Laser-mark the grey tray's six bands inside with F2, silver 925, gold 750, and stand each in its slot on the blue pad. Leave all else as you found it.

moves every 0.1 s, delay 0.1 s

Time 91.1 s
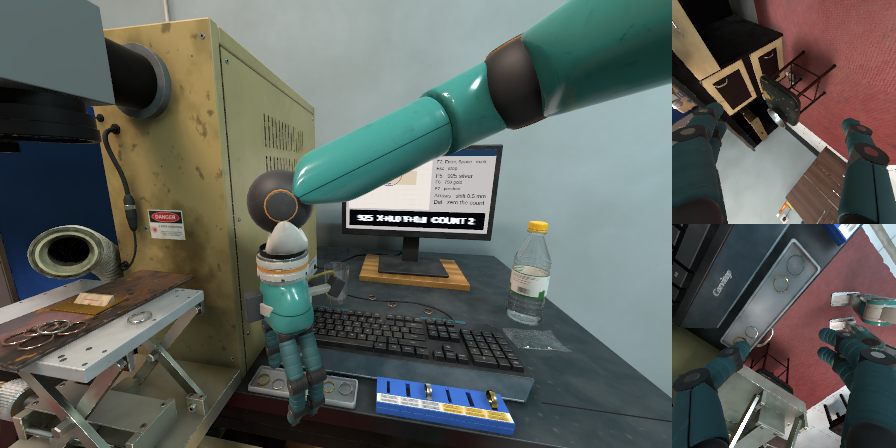C512 R482565318500600500555500417076t500453646i512546647m488546646e550474325 L435612173458557571476568431126t500575645i512426647m488426647e492517105 E464512

hold
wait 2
R501505501
R501511501
R502514501
R502514501
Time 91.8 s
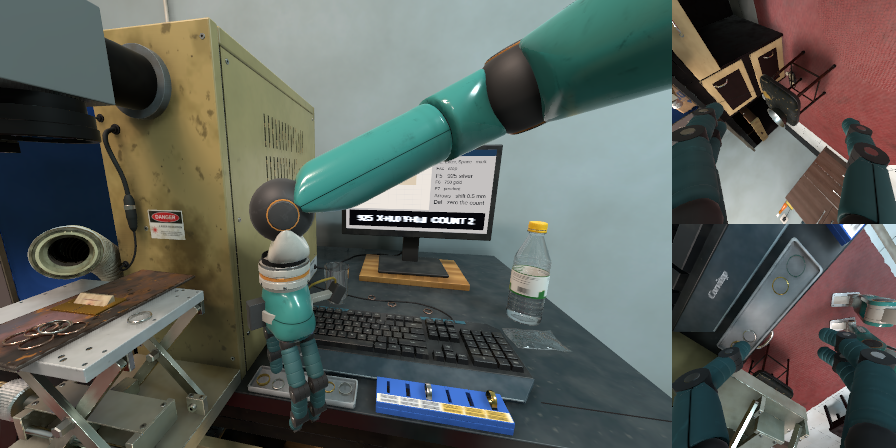C512 R483569318500600500555500417076t500453646i512546647m488546646e550475325 L435612173458557571476568431126t500575645i512426647m488426647e492517105 E464512

R501511500
R500507500
R500504500
R500504500
hold
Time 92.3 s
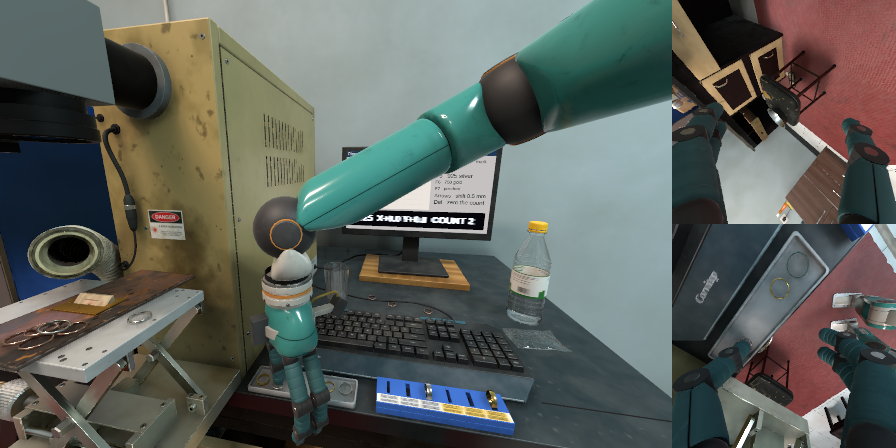C512 R483573318500600500555500417076t500453646i512546647m488546646e549479325 L435612173458557571476568431126t500575645i512426647m488426647e492517105 E464512

hold
hold
R504500500
R509500500
R511500500
R511500500e507495500
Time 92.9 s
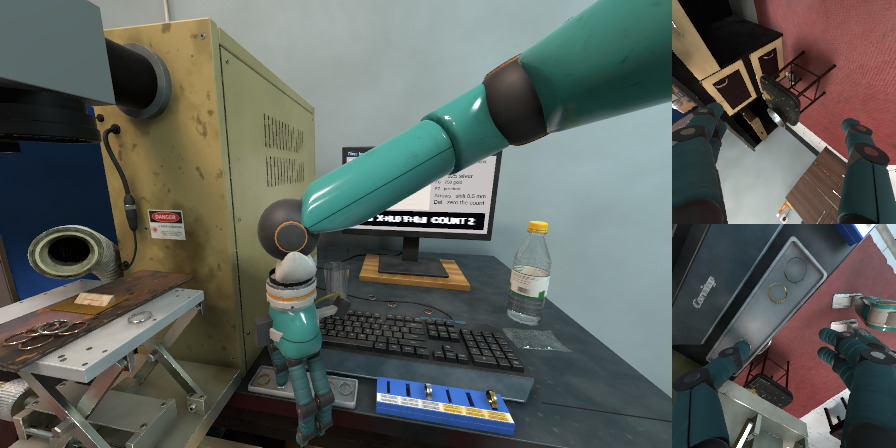C512 R485574318500600500555500417076t500453646i512546647m488546646e551479325 L435612173458557571476568431126t500575645i512426647m488426647e492517105 E464512

R510501499
R510500500
R511501500
R510499500
R505494500
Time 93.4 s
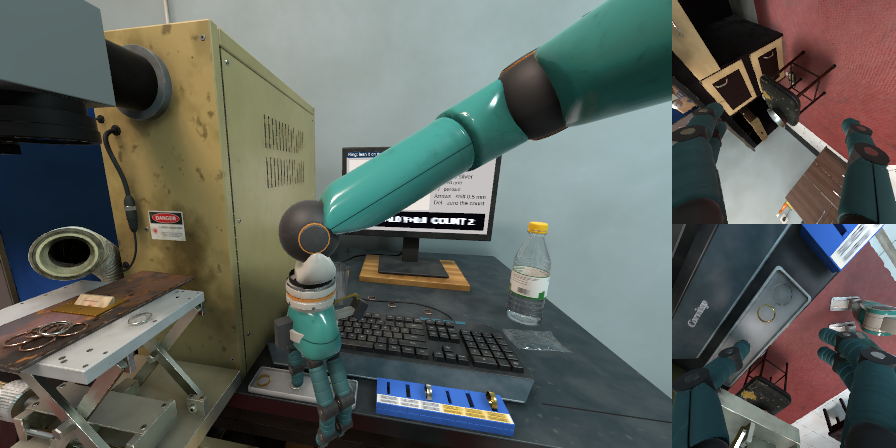C512 R491574318500600500555500417076t500453645i512546647m488546646e555477325 L435613173458557571476568431126t500575645i512426647m488426647e492517105 E464512

R501490500
R499492500
hold
hold
hold
R496498504501495499500t500504498i500496498m500495497
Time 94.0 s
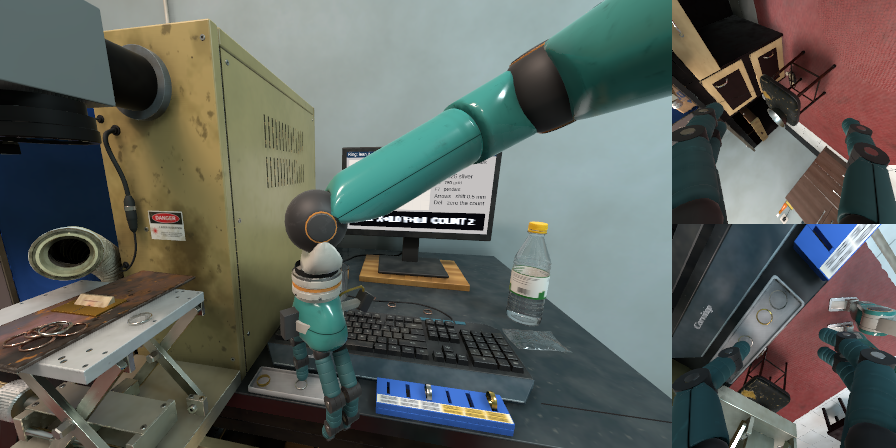C512 R492571318500600500555500417076t500453645i512546647m488546646e557475325 L435613173458557571476568431126t500575645i512426647m488426647e492517105 E464512

R493496507501489498500t500509492i500489487m500488487
R490495509501486497500t500512487i500488486m500487485
R490495511501484497500t500512486i500489487m500489488
R490495511501483497500t500509491i500490494m500490495
R490494510501483497500i500490497m500490498
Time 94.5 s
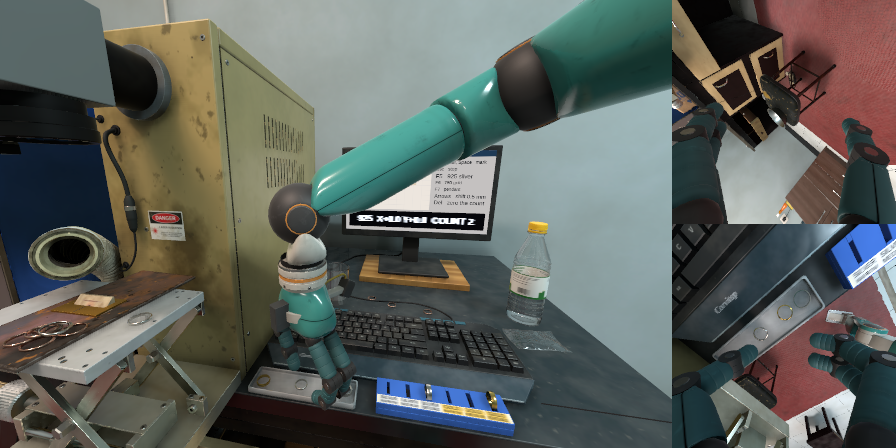C512 R489569322503600502571499429049t500466634i512532633m488531632e552474325 L435613173458557571476568431126t500575645i512426647m488426647e492517105 E464512

R490495510501485497500t500503499i500490499m500487500
R492496508501488497500t500503500i500494500m500495500
R496497505501493498500t500505500i500495500m500495500
Rt500508500i500495500m500497500
Rt500505500
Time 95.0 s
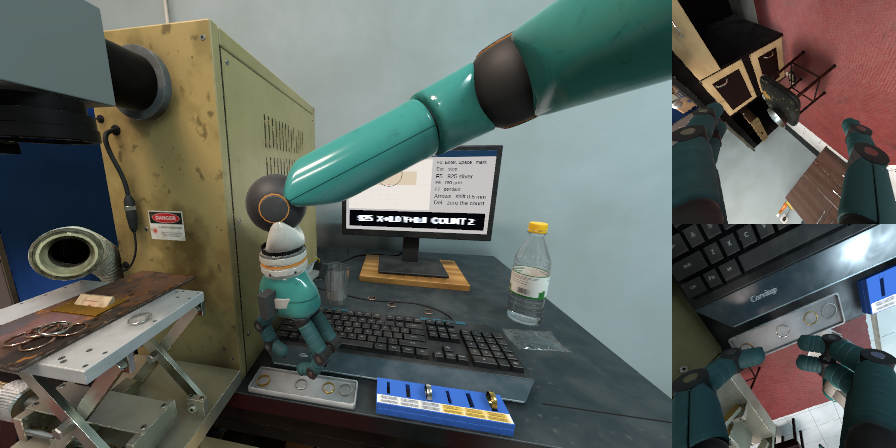C512 R484566327508600504586496449030t500473629i512521631m488520631e546474325 L435613173458557571476568431126t500575645i512426647m488426647e492517105 E464512

R500501500t500504500
Rt500504500
Rt500504500
Rt500500499i500498499m500498499
Rt500502498i500497498m500497498
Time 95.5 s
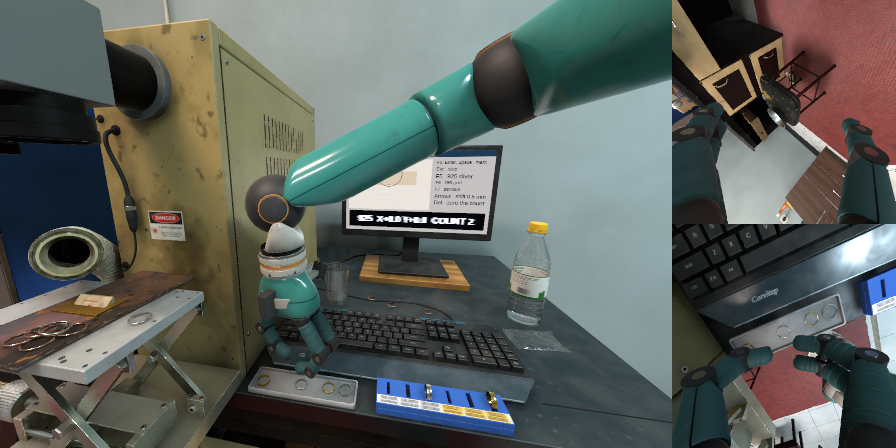C512 R484567327508600505586496449019t500481630i512517631m488517631e546474325 L435613173458557571476568431126t500575645i512426647m488426647e492517105 E464512

Rt500501500i500499500m500499500
Ri500501501m500501501
R500501500m500501501
R502506502501500500500m500501500
R503512504503500499500
R504517505504500499500e495505500
R503518506505500499500
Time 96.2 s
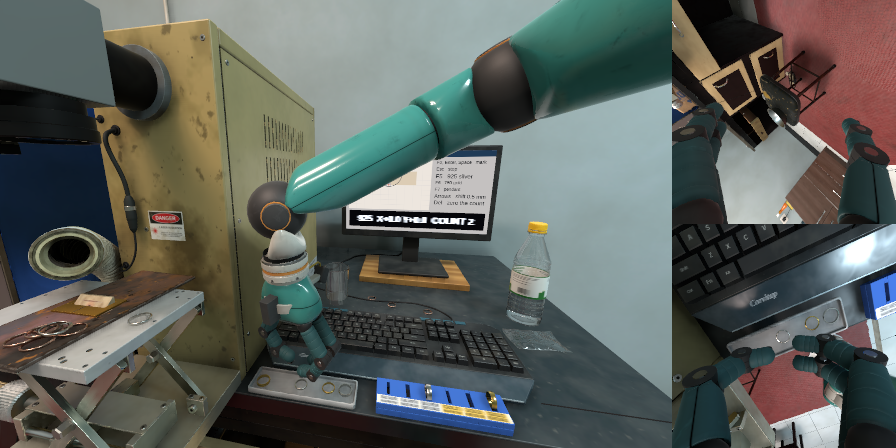C512 R485569328508599507586496449017t500482629i512516631m488516631e546475325 L435613173458557571476568431126t500575645i512426647m488426647e492517105 E464512

R502514504
R501509502502500500500
R501508501
R501507500
R500504499
